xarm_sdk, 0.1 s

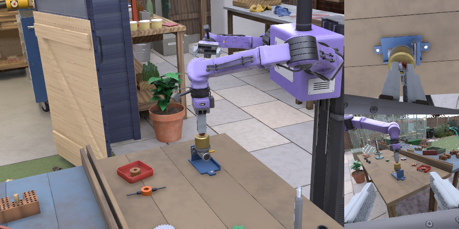R 397 -253 1059, 33 94 -7, 94 -33 11, 94. L 537 276 927, -1 0 -100, -6 -100 0, 12. Camera 822 1690 1543, -12 -93 -36, -99 15 -6
right.set_servo_cartesian([397.3, -253.2, 1059.4, 122.3, -82.6, 128.4])
right.set_gripper_position(850)
left.set_servo_cartesian([537.5, 276.1, 926.9, -180.0, 0.3, -3.5])
left.set_gripper_position(110)

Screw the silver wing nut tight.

right.set_servo_cartesian([396.9, -252.5, 1059.7, 122.3, -82.5, 128.4])
left.set_servo_cartesian([536.9, 276.9, 926.9, -180.0, 0.3, -39.5])
left.set_gripper_position(0)
